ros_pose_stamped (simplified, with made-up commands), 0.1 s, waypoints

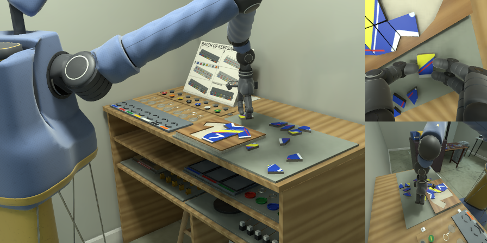R 696 -578 913, 3 2 -100, 89 46 4, 26, tips 0 -26 159, 15 22 160, -15 22 160. Base. Camera -1140 -1144 1579, 85 40 -33, 41 -91 -7
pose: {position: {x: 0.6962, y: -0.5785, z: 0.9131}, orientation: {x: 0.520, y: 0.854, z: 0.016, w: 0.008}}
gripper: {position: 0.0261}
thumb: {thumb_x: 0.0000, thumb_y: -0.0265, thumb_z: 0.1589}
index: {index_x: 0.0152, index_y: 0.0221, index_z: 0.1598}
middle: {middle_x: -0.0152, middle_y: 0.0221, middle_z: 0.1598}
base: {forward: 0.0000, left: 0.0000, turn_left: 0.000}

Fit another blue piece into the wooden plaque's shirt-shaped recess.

pose: {position: {x: 0.6810, y: -0.5662, z: 0.9230}, orientation: {x: 0.384, y: 0.923, z: 0.014, w: 0.007}}
gripper: {position: 0.0114}
thumb: {thumb_x: 0.0000, thumb_y: -0.0230, thumb_z: 0.1570}
index: {index_x: 0.0152, index_y: 0.0198, index_z: 0.1589}
middle: {middle_x: -0.0152, middle_y: 0.0193, middle_z: 0.1588}
base: {forward: 0.0001, left: 0.0001, turn_left: 0.001}
